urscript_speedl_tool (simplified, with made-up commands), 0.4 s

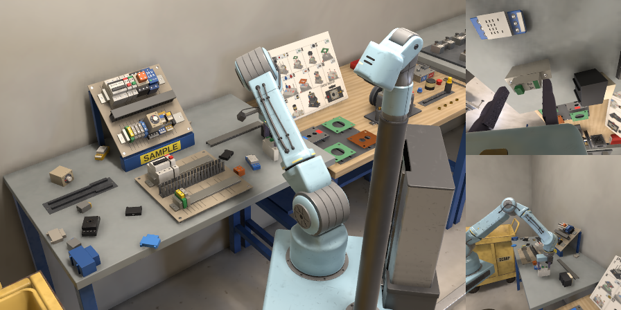R 92 1013 1654, 0 100 0, -44 0 90, 59. Base. Camera 1089, -2 55 83, 100 3 0

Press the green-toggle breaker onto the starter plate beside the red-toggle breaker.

speedl(in_tool([-0.002, -0.007, 0.031, 0.00, -0.02, 0.00]), a=5)
rq_move(46)
set_base([0.000, 0.000, 0.000])
